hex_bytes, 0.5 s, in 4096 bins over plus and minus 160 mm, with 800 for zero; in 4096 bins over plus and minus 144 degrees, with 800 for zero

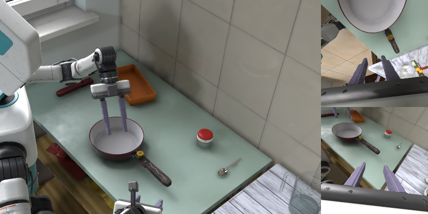R 44 1164 912, 23 61 76, 97 -7 -24, 60. L -74 1127 1187, 19 81 -55, 96 -3 29, 46. Base. Camera 2093, 4 65 76, 100 -7 0

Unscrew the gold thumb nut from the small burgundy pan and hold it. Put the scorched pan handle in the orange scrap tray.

9997E5B478E481176F8848B99ED9748438E78A2A4A800800800
